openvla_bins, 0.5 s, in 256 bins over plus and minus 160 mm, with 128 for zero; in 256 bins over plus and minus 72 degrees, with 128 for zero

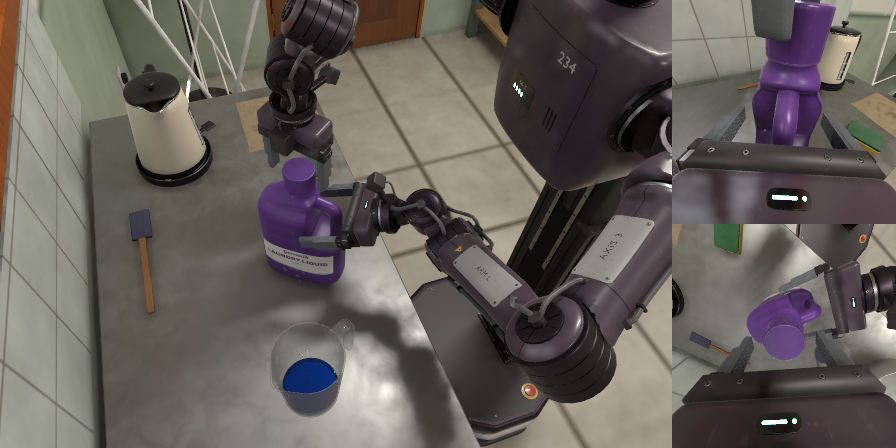R -64 -89 862, -1 61 80, 84 43 -32, 90. L -37 -14 946, -91 2 41, 25 -77 59, 110. Camera 913, 0 -61 -79

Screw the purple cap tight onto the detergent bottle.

150 87 100 113 113 140 209 190 132 107 128 128 128 255
